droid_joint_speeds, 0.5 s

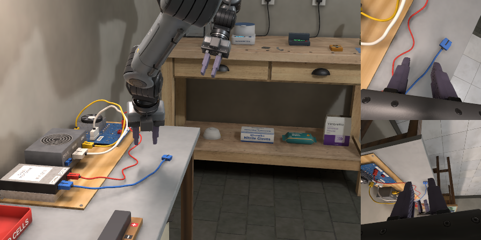R joints 23 81 -104 123 2 -8 4, 145 -239 185, 16 56 -81, -99 5 -16, 27. L joints -8 55 -51 106 -23 -23 -161, 231 194 93, 18 -43 -88, -93 -37 0, 40. Torso joints 702. Base. Camera -165 1339 562, 24 -92 -33, -97 -25 0

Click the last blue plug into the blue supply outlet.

[0.00, 0.00, 0.00, 0.01, 0.00, 0.00, 0.00, 0.72, 0.69, -0.27, -0.80, -0.35, -0.20, 0.12, -0.37, 0.58, -0.002, 0.000, 0.000, 0.000]
